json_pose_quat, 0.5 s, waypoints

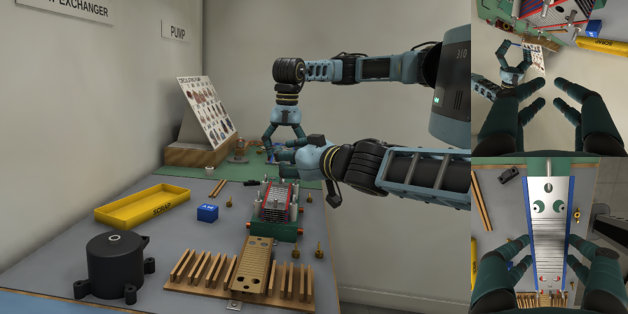R 452 -166 151, 0 0 -100, -100 2 0, 52, tips 19 -34 131, 19 34 131, -19 34 131, -19 -34 131. L 436 75 203, 59 -79 -14, 74 60 -30, 12, tips 18 14 131, 19 -14 131, -19 -14 131, -19 14 131. Base. Camera 420 773 374, 17 -95 -25, -98 -18 3
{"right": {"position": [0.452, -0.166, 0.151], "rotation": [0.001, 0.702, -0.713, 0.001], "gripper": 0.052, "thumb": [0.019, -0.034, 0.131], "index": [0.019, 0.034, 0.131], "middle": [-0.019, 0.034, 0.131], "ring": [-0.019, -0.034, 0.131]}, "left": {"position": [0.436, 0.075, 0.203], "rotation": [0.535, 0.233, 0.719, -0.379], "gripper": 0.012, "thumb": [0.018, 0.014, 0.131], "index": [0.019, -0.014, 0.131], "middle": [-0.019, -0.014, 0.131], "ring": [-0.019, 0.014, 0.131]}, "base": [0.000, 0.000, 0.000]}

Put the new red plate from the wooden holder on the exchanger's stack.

{"right": {"position": [0.453, -0.106, 0.152], "rotation": [-0.001, 0.702, -0.712, -0.001], "gripper": 0.037, "thumb": [0.019, -0.022, 0.129], "index": [0.019, 0.014, 0.127], "middle": [-0.019, 0.014, 0.127], "ring": [-0.019, -0.013, 0.126]}, "left": {"position": [0.448, 0.120, 0.200], "rotation": [0.431, 0.458, 0.734, -0.256], "middle": [-0.019, -0.015, 0.132]}}
